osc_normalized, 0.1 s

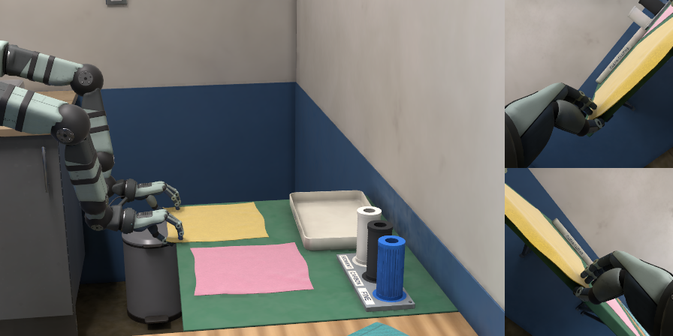R 582 -99 6, 64 0 -77, 77 1 64, 17, tips 13 21 105, 18 51 105, 3 50 106, -10 53 102. L 579 110 6, 64 0 -77, -77 -1 -64, 18, tips 13 -21 105, 17 -52 106, 3 -51 106, -10 -54 102. Base. Camera 564 -1960 780, 11 95 -30, 99 -12 -1

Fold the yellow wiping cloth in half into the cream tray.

[-0.001, -0.002, 0.008, 0.000, 0.000, 0.000, 0.84, 0.000, 0.009, 0.000, 0.000, -0.016, 0.000, 0.000, -0.011, 0.000, 0.000, -0.009, 0.000, -0.006, 0.005, 0.007, 0.000, 0.000, 0.000, 0.79, 0.000, -0.008, 0.000, 0.000, 0.011, 0.000, 0.000, 0.011, 0.000, 0.000, 0.009, 0.000, 0.000, 0.000, 0.000]
